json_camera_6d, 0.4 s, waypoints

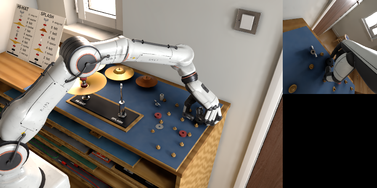R 238 123 1112, -17 89 42, 91 31 -29, 26, tips 24 33 154, 24 99 157, 9 62 105, -14 57 94, -30 55 85. Base. Camera 752, 2 -82 -58
{"arm": {"position": [0.238, 0.123, 1.112], "rotation": [0.386, -0.329, 0.862, 0.907, 0.308, -0.289], "gripper": 0.026, "thumb": [0.024, 0.033, 0.154], "index": [0.024, 0.099, 0.157], "middle": [0.009, 0.062, 0.105], "ring": [-0.014, 0.057, 0.094], "little": [-0.030, 0.055, 0.085]}, "base": [0.000, 0.000, 0.000]}

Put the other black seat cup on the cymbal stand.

{"arm": {"position": [0.238, 0.122, 1.112], "rotation": [0.382, -0.334, 0.861, 0.908, 0.307, -0.284], "gripper": 0.016, "thumb": [0.024, 0.040, 0.154], "index": [0.025, 0.092, 0.157], "middle": [0.009, 0.061, 0.105], "ring": [-0.014, 0.057, 0.094], "little": [-0.030, 0.055, 0.085]}, "base": [0.000, 0.001, -0.001]}
